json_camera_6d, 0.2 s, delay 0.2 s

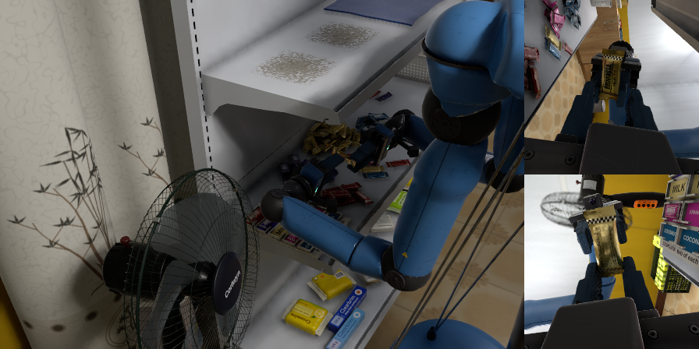R 237 -32 1430, -69 49 -53, -9 68 73, 26. L 180 -22 1404, 66 -41 63, 22 -69 -69, 37. Base. Camera 1669, -5 -82 -57
{"right": {"position": [0.237, -0.032, 1.430], "rotation": [-0.719, -0.552, 0.423, -0.087, 0.675, 0.732], "gripper": 0.026}, "left": {"position": [0.180, -0.022, 1.404], "rotation": [-0.717, -0.596, 0.361, 0.224, -0.688, -0.691], "gripper": 0.037}, "base": [0.000, 0.000, 0.000]}

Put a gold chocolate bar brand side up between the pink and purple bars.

{"right": {"position": [0.238, -0.027, 1.418], "rotation": [-0.728, -0.554, 0.403, -0.147, 0.700, 0.699], "gripper": 0.017}, "left": {"position": [0.181, -0.025, 1.404], "rotation": [-0.726, -0.555, 0.405, 0.143, -0.699, -0.701], "gripper": 0.037}, "base": [0.000, 0.000, 0.000]}
